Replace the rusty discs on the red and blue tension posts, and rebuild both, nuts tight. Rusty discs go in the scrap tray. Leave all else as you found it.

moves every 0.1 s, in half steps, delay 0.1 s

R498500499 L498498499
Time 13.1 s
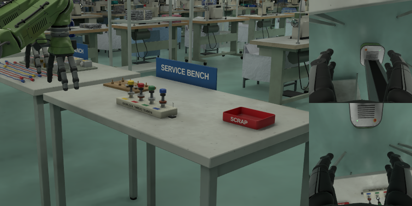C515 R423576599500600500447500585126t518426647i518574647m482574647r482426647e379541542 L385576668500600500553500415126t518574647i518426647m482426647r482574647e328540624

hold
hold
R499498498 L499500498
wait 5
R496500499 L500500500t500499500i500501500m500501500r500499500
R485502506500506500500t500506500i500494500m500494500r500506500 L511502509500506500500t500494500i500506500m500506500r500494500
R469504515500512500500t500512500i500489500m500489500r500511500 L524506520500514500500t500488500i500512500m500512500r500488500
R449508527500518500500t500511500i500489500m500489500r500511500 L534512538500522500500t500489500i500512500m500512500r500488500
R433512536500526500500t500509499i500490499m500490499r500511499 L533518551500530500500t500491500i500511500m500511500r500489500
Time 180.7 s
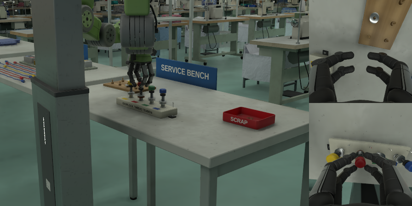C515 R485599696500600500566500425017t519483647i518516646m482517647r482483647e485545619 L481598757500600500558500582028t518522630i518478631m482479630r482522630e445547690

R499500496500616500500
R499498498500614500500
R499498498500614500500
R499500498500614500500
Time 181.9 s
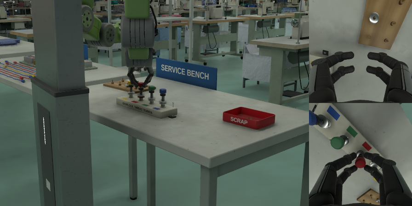C515 R485599696500600500402500519016t519484647i518516646m482516647r482484647e485556621 L481598757500600500558500582028t518522630i518478631m482479630r482522630e445547690

R499500498500614500500
R499498498500614500500
R499498496500614500500e502508506
R499498496500616500500e501502502
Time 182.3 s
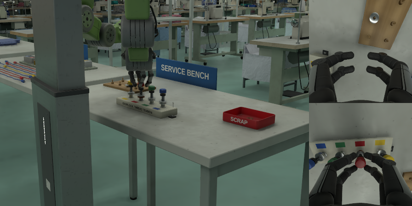C515 R485599695500600500456500590016t519484647i518516646m482516647r482484647e485560622 L481598757500600500558500582028t518522630i518478631m482479630r482522630e445547690

R499498498500614500500
R499498498500614500500e501502502
R499500498502614499500
R499500496502598499500t500505500i500495500m500495500r500505500
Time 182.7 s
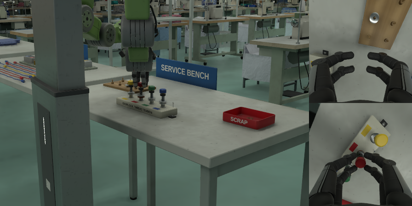C515 R485599696500600500537500593016t519484647i518516646m482516647r482484647e485561622 L481597757500600500558500582028t518522630i518478631m482479630r482522630e445547690

R499500496500570500500
R499498498500540500500t500505500m500495500r500505500
R499498498500518500500t500505500i500495500m500494500r500505500
Rt500505500i500495500m500495500r500505500
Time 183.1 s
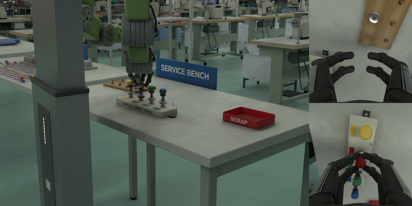C515 R484599696500600500567500575005t519490647i518511647m482511647r482489647e485562623 L481598757500600500558500582028t518522630i518478631m482479630r482522630e445547690

Rt500505500i500495500m500494500r500505500
Rt500504500i500495500m500494499r500505500
R499498498500490500500t500506497i500491496m500489495r500509496
R499498498500474500500t500517491i500477487m500476486r500523487
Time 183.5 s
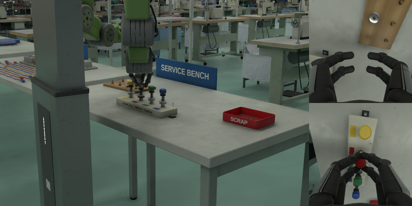C515 R484599695500600500566500575000t519494647i518508647m482507648r482493647e485562623 L481597757500600500558500582028t518522630i518478631m482479630r482522630e445547690

R499498498502448499500t500522488i500469481m500469481r500531481
R499498498502416499500t500518490i500474485m500473485r500526485
R499498496500394500500t499514492i500478488m500477487r500523487
R499496496500386500500t499512493i500480489m500479488r500522488
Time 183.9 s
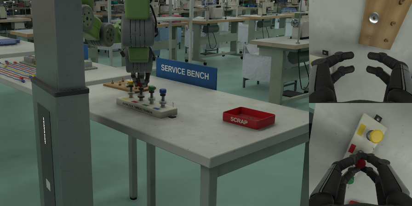C515 R485599696500600500516500599000t519498645i518505646m482505646r482495646e485561622 L481598757500600500558500582028t518522630i518478631m482479630r482522630e445547690

R499498498500386500500t499511494i500481490m500480490r500520490
R499498498500386500500t499510495m500483491r500518491
R499496496500386500500i500483491r500517491
R499498496500386500500t499509496m500484492
